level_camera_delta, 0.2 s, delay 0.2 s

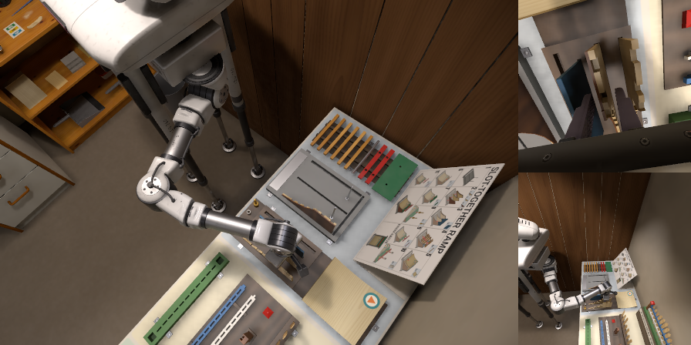R -14 1018 168, 0 100 0, -66 0 -75, 30. Base. Camera 1106, -8 91 40, 100 9 0

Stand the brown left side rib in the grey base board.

R500500500500500500477 B500500500
